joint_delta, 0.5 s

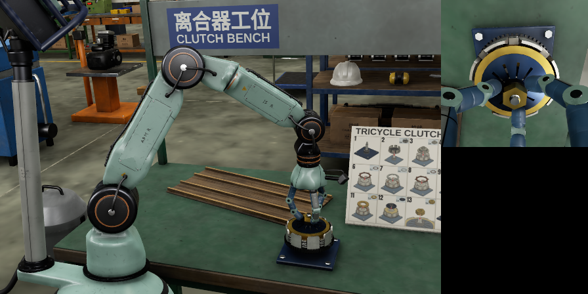R joints 62 22 100 11 54 143, 220 -431 118, 0 1 -100, -85 52 0, 34, tips 0 -26 147, 25 8 146, -17 16 146. Torso joints 205. Base. Camera -990 -680 772, 87 35 -34, 35 -93 -7

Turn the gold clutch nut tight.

R501497498499506501525t500488500i508511500m484503500 B500500500
